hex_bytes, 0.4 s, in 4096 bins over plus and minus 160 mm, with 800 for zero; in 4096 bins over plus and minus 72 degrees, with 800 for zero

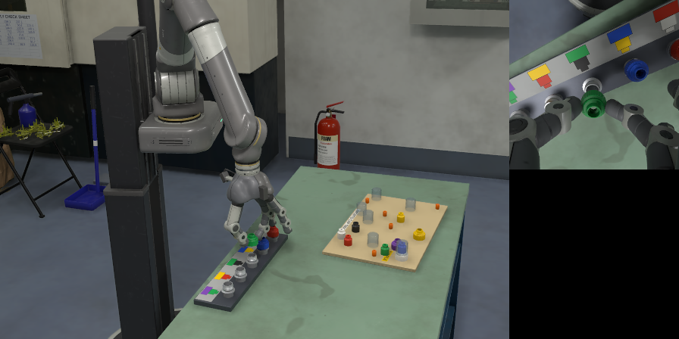R -32 797 1549, 2 100 1, 77 -2 64, 26, tips 0 -26 175, 30 94 176, 0 23 178, -30 95 176. Base. Camera 1718, -1 37 93, 100 3 0

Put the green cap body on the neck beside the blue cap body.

7FA7EF816800800800ED2800800800800800800800800800800800800800800800
